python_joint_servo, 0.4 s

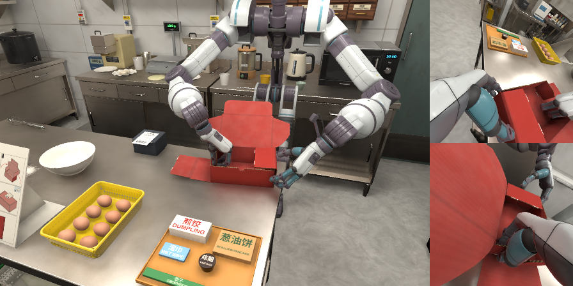R joints 71 32 -59 79 82 -79 -50, 711 -118 821, -13 -18 -98, 2 98 -18, 0, tips 16 43 154, 31 57 151, 6 65 151. L joints 60 41 -45 84 85 -59 44, 753 139 874, -33 -75 -57, -90 6 44, 95, tips 22 -1 153, 30 -116 155, 6 -116 154. Torso joints 504. Base. Camera 1638 207 1464, -82 -30 -49, -33 94 -2
right.servo_j([1.241, 0.558, -1.026, 1.377, 1.433, -1.385, -0.878])
right.gripper.move(0.000)
right.move_thumb(0.016, 0.043, 0.154)
right.move_index(0.031, 0.057, 0.151)
right.move_middle(0.006, 0.065, 0.151)
left.servo_j([1.040, 0.714, -0.786, 1.466, 1.477, -1.033, 0.766])
left.gripper.move(0.095)
left.move_thumb(0.022, -0.001, 0.153)
left.move_index(0.030, -0.116, 0.155)
left.move_middle(0.006, -0.116, 0.154)
torso.move(0.504)
base.move(0.000, 0.000, 0.000)

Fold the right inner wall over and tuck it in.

right.servo_j([1.231, 0.550, -1.030, 1.359, 1.436, -1.378, -0.884])
right.gripper.move(0.001)
right.move_thumb(0.024, 0.077, 0.141)
right.move_index(0.029, 0.049, 0.147)
right.move_middle(0.006, 0.059, 0.150)
left.servo_j([1.214, 0.643, -0.902, 1.361, 1.414, -1.303, 0.899])
left.gripper.move(0.093)
left.move_thumb(0.021, -0.001, 0.153)
left.move_index(0.030, -0.114, 0.155)
left.move_middle(0.006, -0.115, 0.155)
torso.move(0.503)
